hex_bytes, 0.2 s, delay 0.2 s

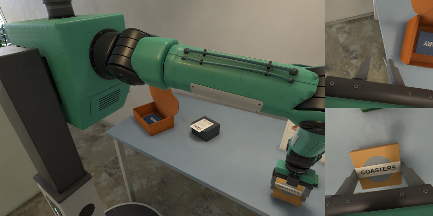R 413 665 480, 0 100 0, 82 0 -57, 89. L -293 534 1246, 22 97 13, 49 1 -87, 37. Base. Camera 712, -4 49 87, 100 8 0

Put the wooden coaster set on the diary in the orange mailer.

86C5A47B97F280784F4198027F9807800800800A9F800800800
